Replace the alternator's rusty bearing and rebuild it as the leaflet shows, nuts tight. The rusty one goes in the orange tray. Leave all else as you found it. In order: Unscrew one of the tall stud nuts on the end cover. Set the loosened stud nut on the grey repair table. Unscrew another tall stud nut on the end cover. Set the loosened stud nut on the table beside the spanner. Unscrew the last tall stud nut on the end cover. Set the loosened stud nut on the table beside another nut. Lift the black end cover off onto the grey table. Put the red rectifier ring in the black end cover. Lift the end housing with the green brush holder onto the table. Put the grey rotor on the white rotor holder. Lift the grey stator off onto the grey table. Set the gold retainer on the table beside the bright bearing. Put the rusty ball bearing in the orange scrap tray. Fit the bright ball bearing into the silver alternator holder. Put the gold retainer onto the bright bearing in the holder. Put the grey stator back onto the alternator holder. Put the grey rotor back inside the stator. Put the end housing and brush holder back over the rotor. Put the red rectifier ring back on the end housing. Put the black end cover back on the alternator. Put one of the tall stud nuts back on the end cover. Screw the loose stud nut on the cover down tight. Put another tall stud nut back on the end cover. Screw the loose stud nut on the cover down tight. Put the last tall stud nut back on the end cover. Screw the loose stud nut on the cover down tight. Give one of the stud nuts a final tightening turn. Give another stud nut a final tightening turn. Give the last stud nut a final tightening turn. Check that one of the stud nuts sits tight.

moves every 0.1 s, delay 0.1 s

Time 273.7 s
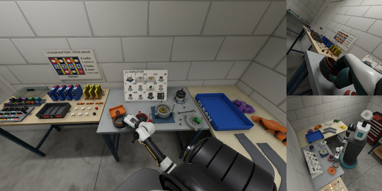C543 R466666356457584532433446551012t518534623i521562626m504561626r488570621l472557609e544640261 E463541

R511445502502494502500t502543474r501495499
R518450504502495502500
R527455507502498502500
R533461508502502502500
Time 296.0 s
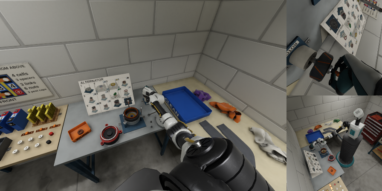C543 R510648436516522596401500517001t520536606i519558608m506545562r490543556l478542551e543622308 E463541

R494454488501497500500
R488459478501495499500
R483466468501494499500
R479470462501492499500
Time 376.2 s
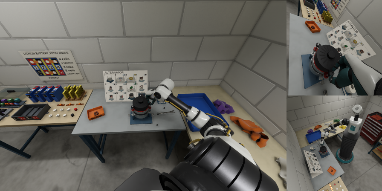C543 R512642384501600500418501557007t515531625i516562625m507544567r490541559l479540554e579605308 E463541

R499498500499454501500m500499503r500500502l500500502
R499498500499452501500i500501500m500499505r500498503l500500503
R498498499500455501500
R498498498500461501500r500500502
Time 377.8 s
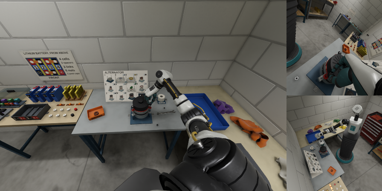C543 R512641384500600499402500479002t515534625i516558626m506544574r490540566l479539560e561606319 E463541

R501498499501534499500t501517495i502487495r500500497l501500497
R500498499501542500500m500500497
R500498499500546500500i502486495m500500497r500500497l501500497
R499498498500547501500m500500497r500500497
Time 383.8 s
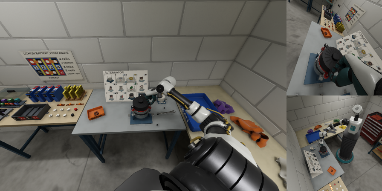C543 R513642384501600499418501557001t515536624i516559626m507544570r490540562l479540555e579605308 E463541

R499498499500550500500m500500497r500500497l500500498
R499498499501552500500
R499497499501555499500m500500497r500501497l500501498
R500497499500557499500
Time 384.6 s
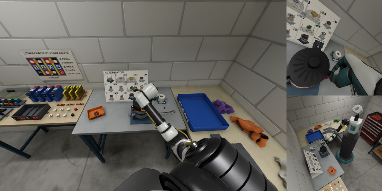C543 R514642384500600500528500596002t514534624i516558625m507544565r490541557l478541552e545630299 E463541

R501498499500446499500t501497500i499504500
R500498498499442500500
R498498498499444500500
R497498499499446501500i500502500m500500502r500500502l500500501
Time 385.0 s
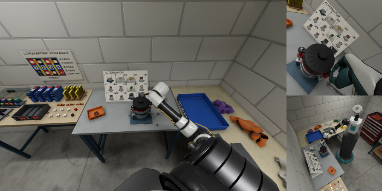C543 R513642385501600500454501589007t516531624i515562625m507544566r490541558l478541553e572615303 E463541

R496498499499450501500m500499503l501499502
R497498499500453501500i500501500m500500502
R498498500500454501500m500500502r500500502l501499502
R500498500499453501500m500500502r500499503l500499502
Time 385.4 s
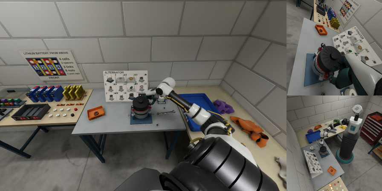C543 R513642384502600500409501541007t516531624i515563625m507544569r490541561l479540555e577604310 E463541

R499498500499452501500l500499502
R498498499500456501500m499500502r500500502l500500502
R497498498500463501500m499500502r500500502l500500502
R498498498500475500500m500500502
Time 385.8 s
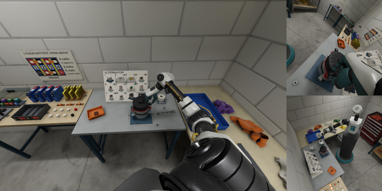C543 R512642384500600500402500482007t516531624i515563625m506544572r491540564l479539558e563606318 E463541

R499497498500488500500m500500502r500500502l500500502
Rm500500502
R501498498
hold
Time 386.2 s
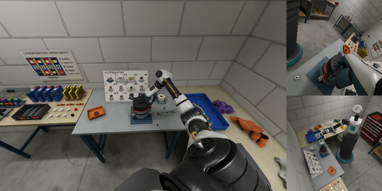C543 R512641384500600500404500472007t516531624i515563625m506544574r491540566l478539560e559606320 E463541

Rt499504500i500495500
R499498499500501500500
Rt500504500i501495500
R500498498500501500500t500499500i501494500
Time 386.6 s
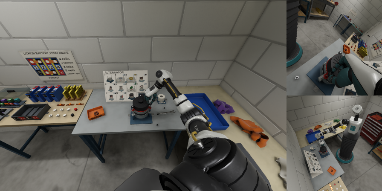C543 R512641384500600499404500473003t515533624i516559626m506544574r491540566l478539560e559606320 E463541

R500499498500504500500t500502499i500497499
R500499499500514499500t501508498i501492497m500500498r500500499l501500499
R501499499500525499500t502515496i502488495m500500497r500500497l501500497
R501498499501536500500t502515495i503487495m500500497
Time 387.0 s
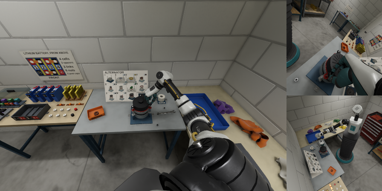C543 R513642384501600499400501490001t515534624i516558625m506544573r491540565l479539558e565606317 E463541

R501498499501543500500i502486495m500500497r500500497l501500497
R500498498501545500500m500500497r500500497l501500497
R500498498501545500500m500500497
R499498499501544500500t501512496m500500497r499500497l500500498
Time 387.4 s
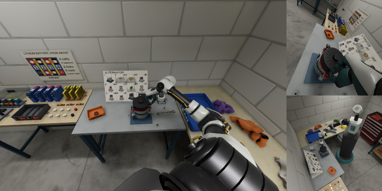C543 R513642384501600499413501549001t515536624i516559626m506544569r491540561l480539555e578604309 E463541

R499498499500546500500m500500497r499500497l500500498
R500498499501546500500
R500498499501545500500t502513496m500500497r500501498l500501498
R500498499501540499500
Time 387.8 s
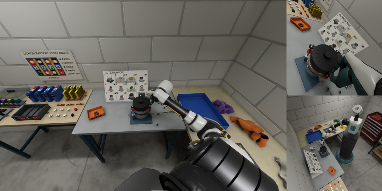C543 R513642384500600500458500591001t515535624i516558626m506544566r490540558l479539553e572616302 E463541

R500498499500533499500
R500498499500520499500m500501498r500501499l500501499
hold
hold
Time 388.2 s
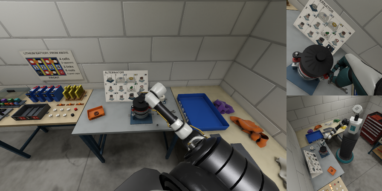C543 R513642384500600500488500599001t515535624i516558626m506545563r490541557l478541551e560624300 E463541

Rr499502499l500501500
hold
Rt501507498i501493498r500501500
Rt499500500i500499500r501499500l500499500
Rt500498500i500502500
Rt500496500i500504500r500499500
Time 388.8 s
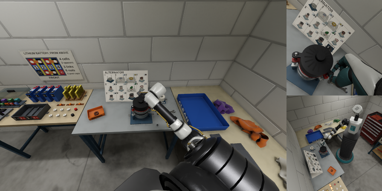C543 R513642384501600500488500599004t515533624i516559626m506545563r491542556l478541551e560624300 E463541

hold
Rt500498500
Ri499502500m500501503r500500503l501499502
Rm500499506r500499503l501499505
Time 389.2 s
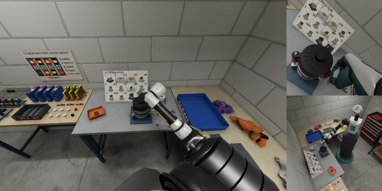C543 R513642384501600500488500599008t515531624i516563626m506545563r490541557l478540552e560624300 E463541

R498494499m500497506r500499507
R499487499m500499506
R502484501t500498500i500501499m500501504r500499503l500500502
R507488505m500501504r500500502l500500502
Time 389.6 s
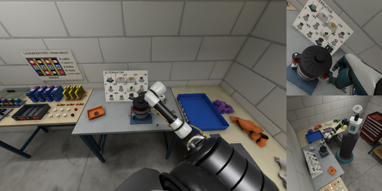C543 R513638385501600500488500599009t515530624i515564626m507544571r490540563l478540556e561623302 E463541

R514500510500499500500i500501500r500500502
R523513515500498500500l500500502
R529523519500497500500m500499501r500500502
R532529521500496500500
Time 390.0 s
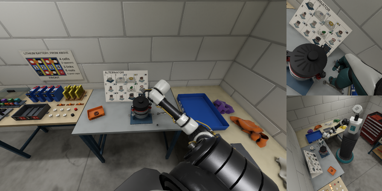C543 R522642391501600499486501599011t515529624i515565626m507544573r490540565l478540559e570616303 E463541

R532533522500496500500
R531534521501496500500
R531535521501496500500
R531535521501496500500
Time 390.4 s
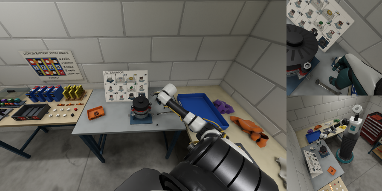C543 R535657400501600499480501598010t515529624i515565626m507543574r490540566l478540559e575613303 E463541

R529535520501496500500
R527534519501497500500
R523528516500497499500
R516520511
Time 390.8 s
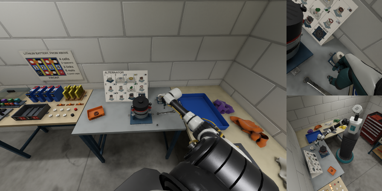C543 R546671408501600499475501597010t515529624i515565626m507543574r490540566l478540559e570614306 E463541

R510511506
R504504501501500500500
hold
R499498498
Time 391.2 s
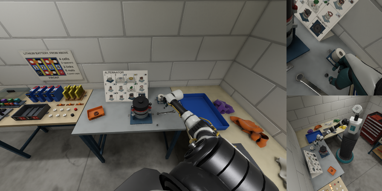C543 R549674410501600500474501597010t515529624i515565626m507543574r490540566l478540559e568614307 E463541

hold
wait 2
R498498499
hold
hold
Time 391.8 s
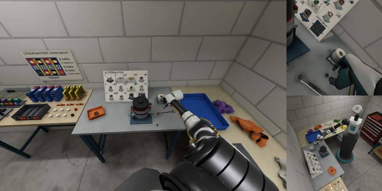C543 R549674410501600500474501597010t515529624i515565626m507543574r490540566l478540559e567615307 E463541

hold
R499508499500499500500
R498517499500499501500
R498521499500499501500
R499518499
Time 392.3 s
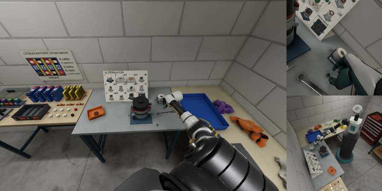C543 R548679410500600499473501596010t515529624i515565626m507543574r490540566l478540559e564616308 E463541

R500510498
R500503498
hold
Rt500504500i500494500
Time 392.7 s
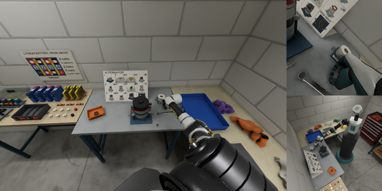C543 R548683410500600500473500596010t515529624i515565626m507543574r490540566l478540559e562617308 E463541

hold
Rt501504500i501494500
Rt500504500i501494500
Ri501494500
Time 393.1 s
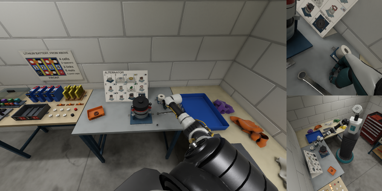C543 R548683410500600500473500596003t515533624i516559626m507543574r490540566l478540559e562617308 E463541

Rt500501500i500497499
Rt501505498i501493497m500500499r500501498
Rt502511497i502490496m500500497r500500497l501500497
Rt502512496i502490496
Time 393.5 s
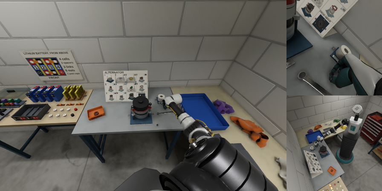C543 R548683410500600500473500596002t515533624i516557625m507543573r490540565l478540558e562617308 E463541

Rt501512496i502489496m500500497r500500497
Rm500500497r500500497l501500498
Rt501511497m500500497l500500498
Rm500500497r500500497l500500498
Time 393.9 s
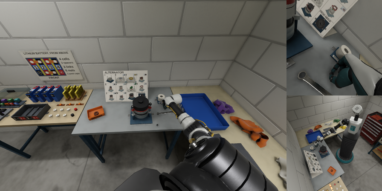C543 R548683410500600500473500596001t515534624i517557625m507543569r491540561l479540555e562617308 E463541

hold
R499493499m500500497r499500497l500501498
R499484499500499500500
R494471499501495500500m500500497r500501498l500501498
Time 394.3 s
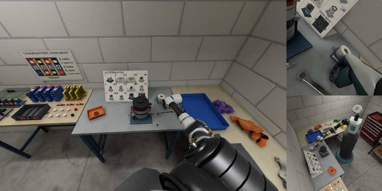C543 R548681410500600500473500596001t515534624i517557625m507543566r490540558l478540553e563616308 E463541

R486461498501490500500
R477457498500486500500
R472458498499483500500m500501499r499501499l500501499
R469462499500481500500
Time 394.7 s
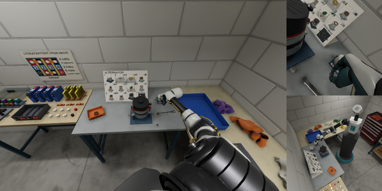C543 R540666410500600500456500590001t515534624i517557625m507544564r490541557l478541551e568612310 E463541

R468466499500481500500
R468470499500481500500m500501499r500502499
R468471499500481500500
R468473498500481500500
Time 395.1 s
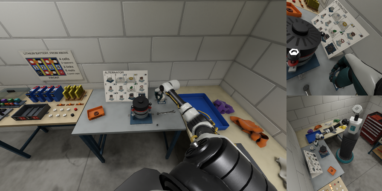C543 R528653409500600501434500575002t515534624i517557625m507545563r490543556l478542551e564610314 E463541

R467474498500481500500
R467475498500481500500
R465475499500481500500
R462474498500481500500
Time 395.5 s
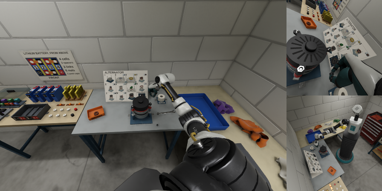C543 R514644409500600501416500555002t515534624i517557625m507545563r490543556l478542551e554608321 E463541

R458474498499482500500
R458478498500484500500
R460483498500486500500
R470492498500490500500
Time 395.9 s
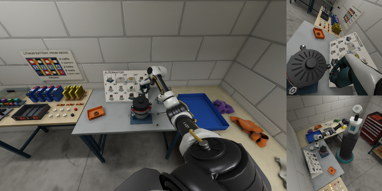C543 R498636409500600500406500534002t515534624i517557625m507545563r490543556l478542551e538604327 E463541

R482501498500494500500
R493506498
R498504498
Rt502512496
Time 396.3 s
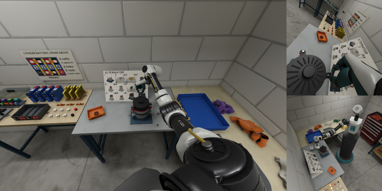C543 R493637409500600500404500528002t515534624i517557625m507545563r490543556l478542551e533603328 E463541

hold
hold
hold
hold
R501498498
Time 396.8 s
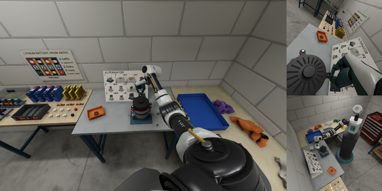C543 R493637409500600500404500529002t516534624i517557626m507545563r490543556l478542551e533603328 E463541

hold
hold
hold
R500499499t502513496i501487495
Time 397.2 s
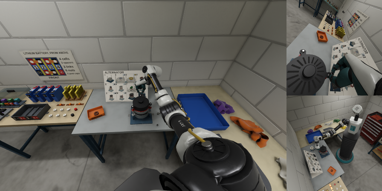C543 R493637409500600500404500529002t516534624i517557626m507545563r490543556l478542551e533603328 E463541

R499501499i502486495
R499504499t502514496
R499505498
R500505498
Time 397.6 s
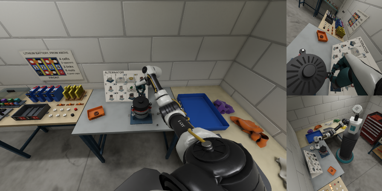C543 R493639409500600500404500529002t516534624i516557626m507545562r490543556l478542551e533603327 E463541

R500503498500502500500
R500501498500511500500
R500499498500523500500
R501499498500536500500
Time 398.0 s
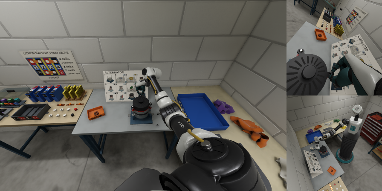C543 R493641409500600500410500543001t516535624i516557626m507545562r490543556l478542551e534607325 E463541

R501499497500544500500
R500499497501548500500
R500499498501549500500
R500499498500548500500
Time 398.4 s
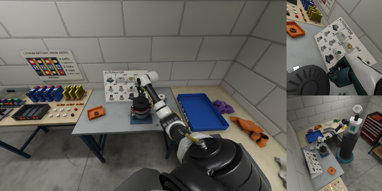C543 R493641409500600500452500588001t516535624i516558626m507545562r490543556l478542551e532617317 E463541

R500499498500548500500
R500499498500549500500
R500499498500549500500
R501499498500548499500
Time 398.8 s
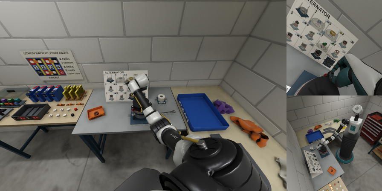C543 R494641409499600500517500599001t516535624i516558626m507545562r490543556l478542551e518618314 E463541

R500499498500548499500
R500499498500548499500
R500499498500548500500
R500499497500528499500t501507498i501492498
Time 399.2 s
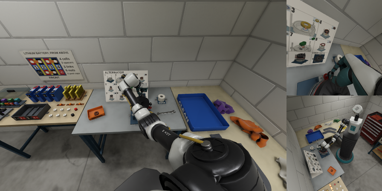C543 R494641409499600501574500567001t516535624i517557626m507545562r490543556l478542551e505608318 E463541

R500499498500493499500t501500500i500501500
R500499499500464500500t500498500i500502500
R501499498500448500500t500496500i500504500
R501497499500442500500
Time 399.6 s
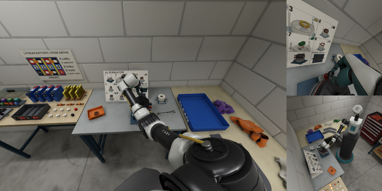C543 R494641409500600500549500587006t516532624i516560626m507545562r490543556l478542551e511615315 E463541

R500497499501440500500
R498496499501440500500t499500500i500502500m500500502r500499502l500499501
R498497499501441500500i499501499m500497504r500497503l501497503
R498496499501441500500m500499505r500498506l500499504
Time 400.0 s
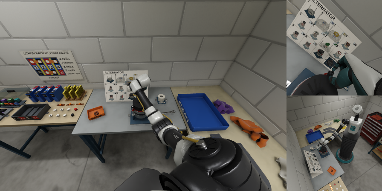C543 R494641409501600500469500595008t515531624i516563626m507544564r490542557l478540552e528618315 E463541

R499496499500443501500m500498505r500499504l500499503
R499495499500445501500t500501500i500499500m499500507r500500507l501499506
R499495499501453501500t500505500i500496500m499500507l501499505
R498496498501461501500
